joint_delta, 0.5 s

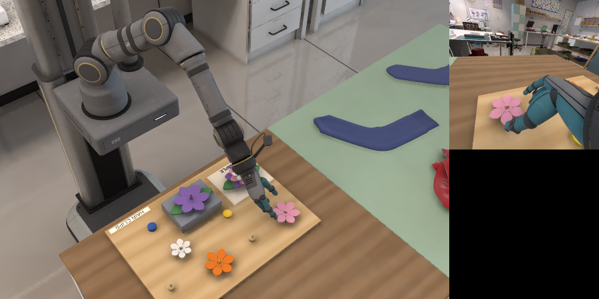R joints -41 49 -30 93 -134 4 -142, 644 154 57, 41 45 -79, 73 -68 0, 43, tips 13 1 105, 13 77 106, 5 37 62. Torso joints 540. Base. Camera 1142 -400 1083, -53 42 -74, 63 78 -1

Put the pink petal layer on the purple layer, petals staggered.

R478594464408542472526499t500500500i500500500m500500500 B500500500
